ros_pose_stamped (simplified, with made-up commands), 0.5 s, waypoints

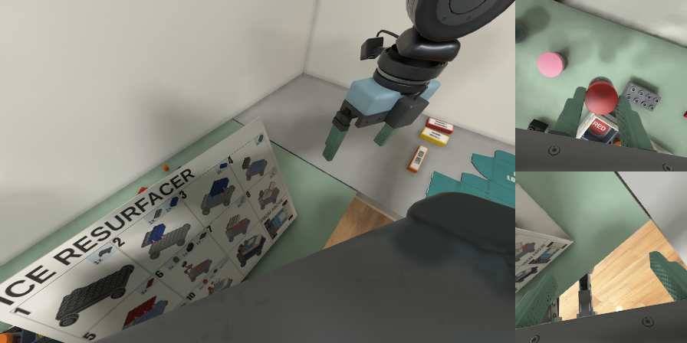R 366 -280 244, 0 0 -100, 0 -100 0, 110. L 350 562 110, 9 8 -99, 57 -82 -1, 37. Base. Camera 205 -24 477, 57 -20 -80, -33 -95 0
right_pose: {position: {x: 0.3664, y: -0.2795, z: 0.2438}, orientation: {x: -1.000, y: 0.000, z: 0.000, w: 0.000}}
right_gripper: {position: 0.1100}
left_pose: {position: {x: 0.3495, y: 0.5623, z: 0.1103}, orientation: {x: -0.953, y: -0.298, z: -0.056, w: 0.025}}
left_gripper: {position: 0.0366}
base: {forward: 0.0000, left: 0.0000, turn_left: 0.000}

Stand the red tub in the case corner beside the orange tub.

right_pose: {position: {x: 0.3660, y: -0.2796, z: 0.2437}, orientation: {x: -1.000, y: 0.000, z: 0.000, w: 0.000}}
left_pose: {position: {x: 0.2853, y: 0.4887, z: 0.1049}, orientation: {x: -0.876, y: -0.479, z: -0.054, w: 0.029}}
left_gripper: {position: 0.0318}
base: {forward: -0.0002, left: -0.0001, turn_left: 0.000}
